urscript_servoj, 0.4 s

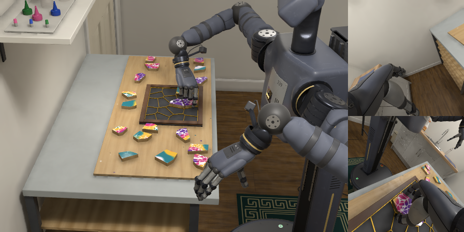R joints 86 96 -100 118 122 -71 -88, 321 -359 874, 0 0 -100, -16 99 0, 37, tips 15 11 124, 15 81 125, 6 44 66, -10 42 58, -22 41 53. L joints 110 94 -81 128 85 -82 34, 421 384 1079, 0 0 -100, -100 0 0, 96, tips 15 12 123, 21 -106 124, 4 -106 125, -13 -107 122, -28 -104 102. Torso joints 646. Base. Camera 726 1244 1867, -17 -82 -54, -98 20 1
servoj([1.4929, 1.6783, -1.7515, 2.0514, 2.1234, -1.2403, -1.5384]) # right
rq_move(156) # right
set_thumb([0.015, 0.011, 0.124]) # right
set_index([0.015, 0.081, 0.125]) # right
set_middle([0.006, 0.044, 0.066]) # right
set_ring([-0.010, 0.042, 0.058]) # right
set_little([-0.022, 0.041, 0.053]) # right
servoj([1.9210, 1.6387, -1.4209, 2.2291, 1.4913, -1.4362, 0.5972]) # left
rq_move(0) # left
set_thumb([0.015, 0.012, 0.123]) # left
set_index([0.021, -0.106, 0.124]) # left
set_middle([0.004, -0.106, 0.125]) # left
set_ring([-0.013, -0.107, 0.122]) # left
set_little([-0.028, -0.104, 0.102]) # left
set_torso([0.646])
set_base([0.000, 0.000, 0.0000])

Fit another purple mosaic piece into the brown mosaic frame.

servoj([1.5095, 1.6699, -1.7220, 2.0546, 2.1347, -1.2799, -1.5187]) # right
rq_move(152) # right
set_thumb([0.015, 0.010, 0.124]) # right
set_index([0.015, 0.084, 0.125]) # right
set_middle([0.006, 0.044, 0.073]) # right
set_ring([-0.010, 0.040, 0.064]) # right
set_little([-0.022, 0.040, 0.058]) # right
servoj([1.9205, 1.6380, -1.4214, 2.2282, 1.4910, -1.4357, 0.5970]) # left
set_base([0.000, 0.000, -0.0005])
